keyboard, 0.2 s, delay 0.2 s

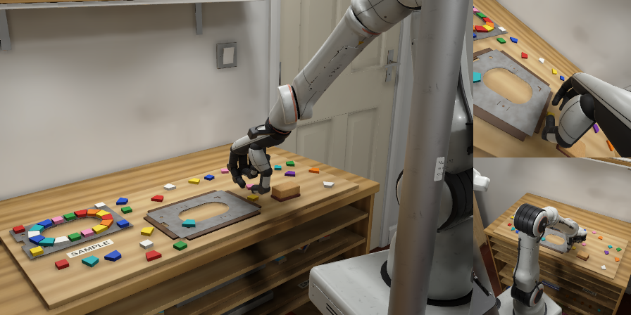R 29 508 1178, 0 100 0, -63 0 78, 15, tips 24 41 154, 24 93 157, 9 62 105, -14 57 94, -30 56 84. Base. Camera 550, 0 33 94, 100 1 0

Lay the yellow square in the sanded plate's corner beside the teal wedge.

> d4 f6 w5 q1
